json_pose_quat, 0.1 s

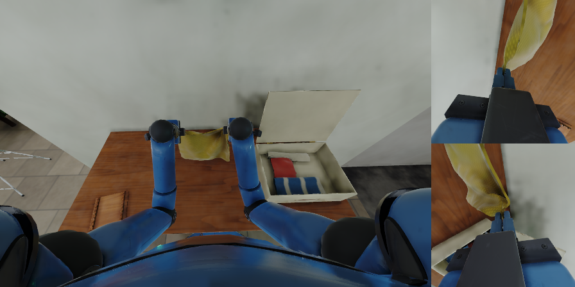R 558 -97 359, 64 0 -77, 77 0 64, 7. L 559 152 357, 64 -1 -77, -77 1 -64, 5. Base. Camera 104 -3 873, 60 -2 -80, -4 -100 0
{"right": {"position": [0.558, -0.097, 0.359], "rotation": [0.243, 0.666, 0.662, 0.241], "gripper": 0.007}, "left": {"position": [0.559, 0.152, 0.357], "rotation": [0.240, -0.662, 0.667, -0.243], "gripper": 0.005}, "base": [0.000, 0.000, 0.000]}

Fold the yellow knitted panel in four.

{"right": {"position": [0.558, -0.097, 0.360], "rotation": [0.244, 0.666, 0.662, 0.243], "gripper": 0.008}, "left": {"rotation": [0.241, -0.662, 0.666, -0.244], "gripper": 0.000}}
